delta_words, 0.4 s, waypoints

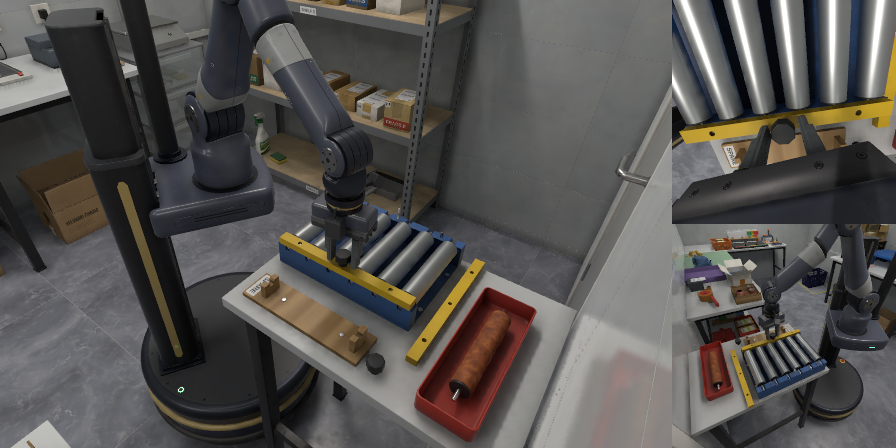R 22 558 619, 1 100 0, 88 -1 -48, 41. Base. Camera 1430, 1 61 79, 100 -1 0

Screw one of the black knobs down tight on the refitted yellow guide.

R right 0 tipaway 0 close 40 B500500500
